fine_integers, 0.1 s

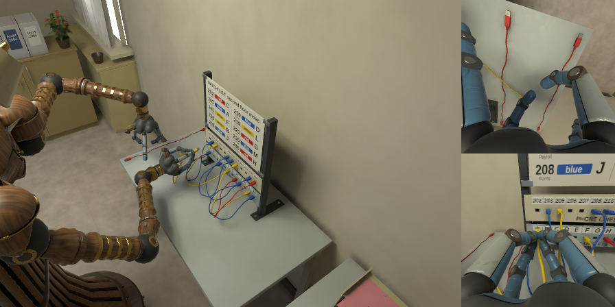R 734 314 949, 96 26 4, 21 -67 -71, 2, tips 0 -10 178, 10 0 178, 0 11 178, -11 0 178. L 556 512 926, 0 -1 -100, -94 35 0, 21, tips 0 20 162, 144 0 159, 0 -21 163, -146 0 157. Base. Camera 374 -920 2049, 33 68 -65, 91 -42 2
73378,31443,94914,-17265,4640,-15988,178,0,-1018,17770,1047,-43,17809,-29,1120,17807,-1144,-45,17848,55569,51230,92619,17903,-25763,98,2117,0,2014,16245,14432,-15,15916,-35,-2063,16303,-14617,-6,15744,0,0,0

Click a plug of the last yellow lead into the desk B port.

75367,31073,91454,-17577,5345,-16307,0,0,222,17020,-999,-21,16463,-20,-966,16494,957,-38,16463,55581,51211,92633,17902,-25764,109,2079,0,2023,16240,14631,-15,15727,-28,-2071,16288,-14573,-6,15793,-1,7,-1
